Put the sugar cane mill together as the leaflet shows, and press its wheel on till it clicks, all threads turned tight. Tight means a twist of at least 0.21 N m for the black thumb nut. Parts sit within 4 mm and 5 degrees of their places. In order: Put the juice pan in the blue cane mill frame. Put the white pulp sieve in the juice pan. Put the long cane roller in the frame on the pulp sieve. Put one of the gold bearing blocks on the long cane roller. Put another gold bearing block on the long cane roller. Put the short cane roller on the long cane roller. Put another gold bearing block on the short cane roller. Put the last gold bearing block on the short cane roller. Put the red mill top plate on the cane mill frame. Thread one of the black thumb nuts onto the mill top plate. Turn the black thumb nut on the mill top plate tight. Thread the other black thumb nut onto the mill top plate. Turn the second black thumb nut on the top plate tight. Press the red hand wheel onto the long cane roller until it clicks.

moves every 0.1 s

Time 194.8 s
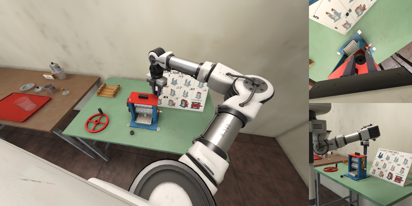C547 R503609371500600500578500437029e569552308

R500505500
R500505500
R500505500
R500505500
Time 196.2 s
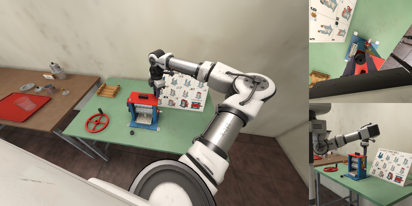C547 R503611371500600500535500406029e568549308

R500500499500563500500e500498499
R500500499500563501500
R500500499500563501500e501502500
R500500500500563500500e501502500
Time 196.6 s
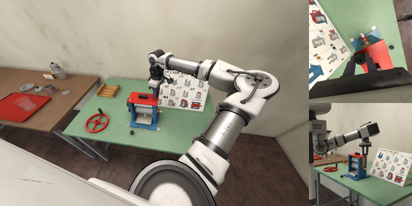C547 R503611370500600500450500413029e568548307

R500500500500564500500e501503500
R499500500500564501500e501502500
R499499500500563501500
R499499500500563501500e500499500
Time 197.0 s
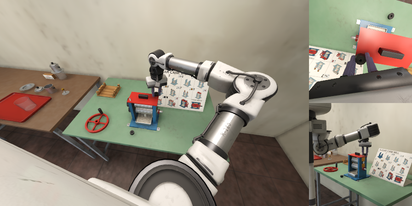C547 R503611370500600500401500483029e568548307

R499499500501563501500e501502500
R499499500501563501500
R500499501500563501500e501503500
R500499501500564501500e500501500
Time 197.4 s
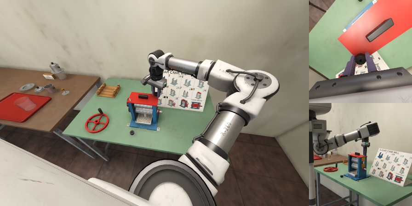C547 R503611370500600500424500565029e568548307

R500499501500564501500e500503501
R500499501501564500500e500502501
R500499501501563500500
R500499501501559500510
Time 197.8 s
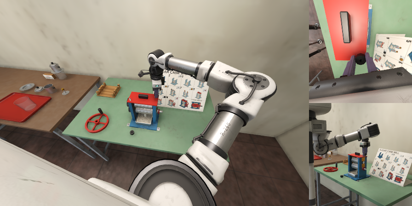C547 R502611371500600500503500600029e568548308

R500499501501539500509
hold
R500499500500503500500
hold
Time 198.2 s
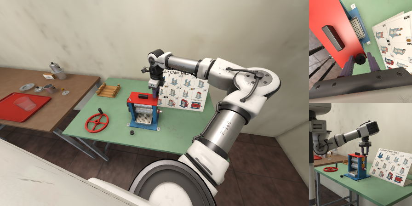C547 R502611371500600500537500593039e567545307

hold
R500501500
hold
hold
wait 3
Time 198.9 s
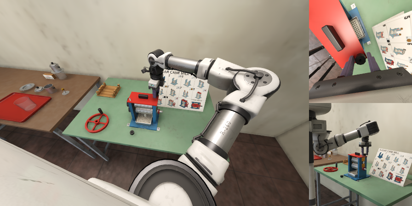C547 R502611371500600500537500593038e567545307

R501500499500476500500
R501500499500452500500
R501500500500439500500
R501500500500438500500e505519504
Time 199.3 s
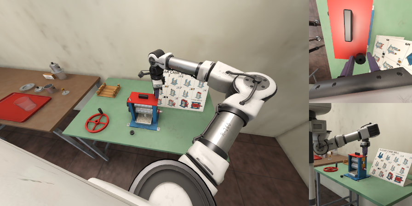C547 R503611371500600500474500597038e568549308

R500500500500437500500
R500500500500437500500
R500500500500438500500
R500500500500438499500
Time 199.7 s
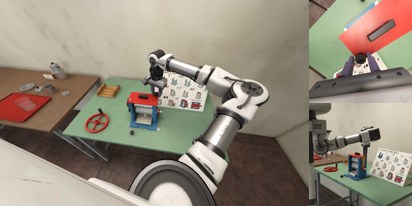C547 R503611371500600500409500543038e570556309

R500500500500438499500
R500500500500437500500
R500500500500438500500
R500500500500438500500e501515503
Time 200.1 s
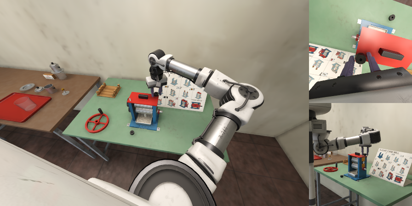C547 R503611371500600500409500458038e570560310

R500500500500438500500
R500501500499437500500
R500500500500437499500
R500500500500438499500
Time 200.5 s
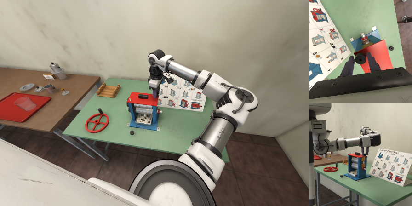C547 R503611371501600500474500403038e570565311

R500500500500438500500
R500500500500438500500
R500500500500438500500
R500500500500438500500e500496499
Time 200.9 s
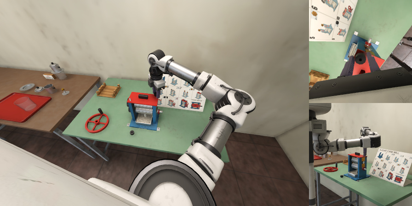C547 R503611371500600501547500412038e570567311

R500500500499437500500
R500500500500437499500
R500500500500438500500
R500500500500438500500
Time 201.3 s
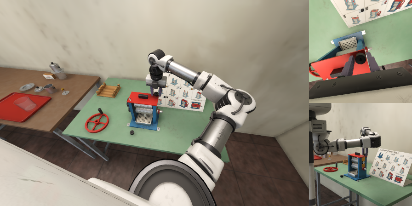C547 R503611371500600501599500490038e570567311

R500500500500438500500
R500500500500441499462
R500500500500462499500
R500500500500484500500
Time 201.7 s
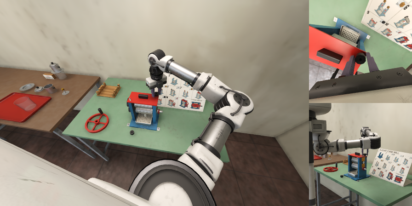C547 R503611371500600501586499552034e570569312

hold
hold
hold
R500500500500504500500
R500500500500524500500
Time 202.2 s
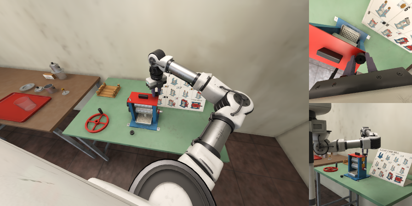C547 R503611371500600501585500553029e570569312

R500500500500547500500
R500500500500560500500
R500500500500562500500
R500500500500562500500
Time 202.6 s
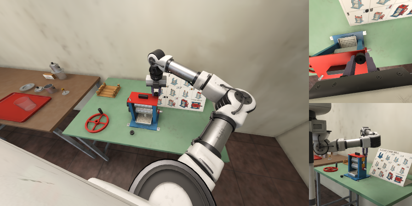C547 R503611371501600500598499482029e570566311

R500500500500562500500
R500500500501563501500
R500500500501563500500
R500500500500562500500
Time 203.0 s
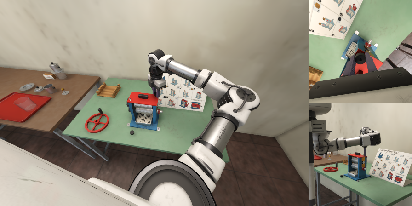C547 R503611371501600500550500413029e570562311

R500500500501562500500
R500500500501562500500
R500500500501563500500
R500499500501563500500
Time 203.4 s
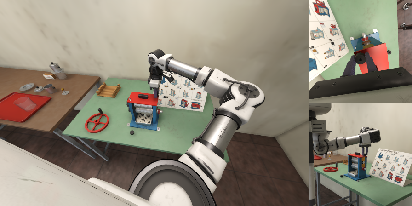C547 R503611371501600499466500406029e569558310

R500499500501562500500e500491497
R500499500501562500500
R500499500501562500500
R500499500501563500500
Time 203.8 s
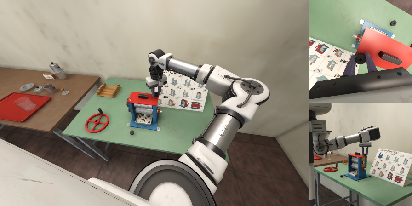C547 R503611371500600499411500455029e569554309

R500499500501562500500
R500499500501562500500
R500499500501562500500
R500499500500563500500e500498499
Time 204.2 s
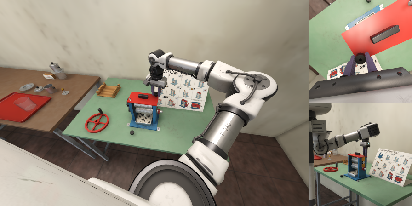C547 R503611371499600500408500539029e568548307

R500499500500563500500e501501500
R500499500500563500500e501502500
R500499500500562500500e500500500
R500499500500562500500e500498499
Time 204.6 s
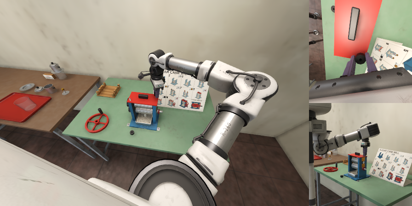C547 R503611371500600500482500598029e568548307

R500499500500558500510
R500499500500539500509
hold
R500499500500503500500
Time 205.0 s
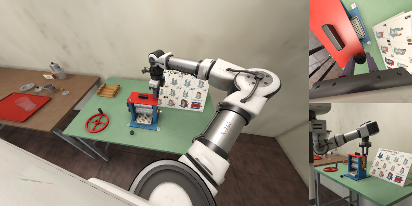C547 R503611371500600500537500593038e567546307

hold
R500500500
hold
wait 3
R500500500500476500500
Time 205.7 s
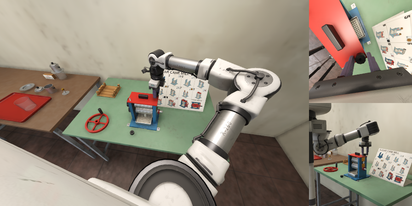C547 R503611371500600500535500594038e567546307

R500500500500452500500
R500500500500439500500
R500500500500438500500
R500500500500437500500
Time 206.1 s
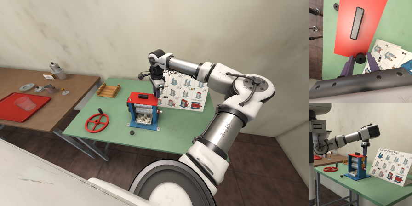C547 R503611371499600500454500589038e569551308

R500500500501437500500e504518503
R500501500501438500500
R500501500501438499500
R500500500500438499500
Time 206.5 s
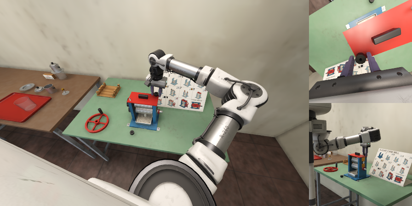C547 R503611371500600501402499522038e570557309

R500500500500437499500
R500500500500438500500
R500500500500438500500
R500500500500438500500
